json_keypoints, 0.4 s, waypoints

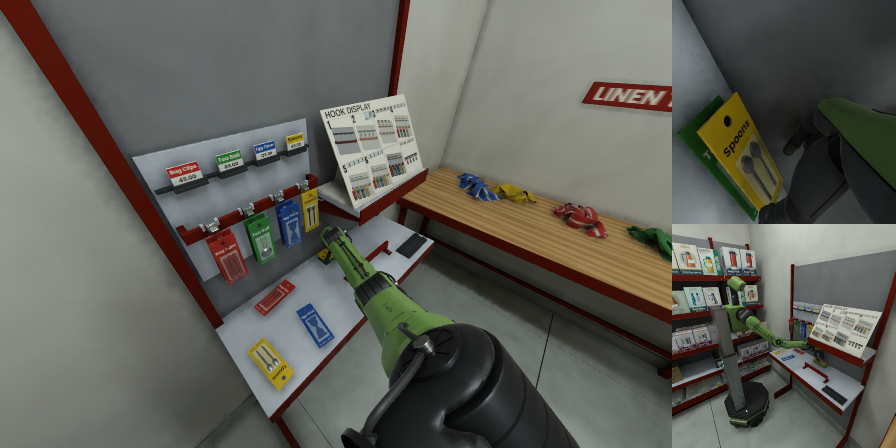R 623 -562 66, 1 -63 -77, 100 1 0, 40, tips 15 9 125, 15 84 126, 7 44 74, -10 40 66. Base. Head -44 38. Camera 112 -61 732, 56 -55 -62, -70 -71 0
{"arm": {"points": [621.6, -485.7, 158.9, 592.7, -561.9, 65.9, 652.4, -561.2, 66.0], "thumb": [14.9, 9.1, 124.6], "index": [15.1, 83.7, 125.6], "middle": [6.6, 43.9, 74.0], "ring": [-10.2, 40.1, 66.0]}, "base": [0.0, 0.0, 0.000], "head": [-0.775, 0.664]}

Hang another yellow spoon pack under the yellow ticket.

{"arm": {"points": [626.1, -485.7, 141.0, 597.8, -561.3, 47.3, 657.5, -560.1, 47.4], "index": [15.1, 83.9, 125.6], "middle": [6.6, 43.9, 73.3], "ring": [-10.3, 40.1, 65.2]}, "head": [-0.774, 0.665]}
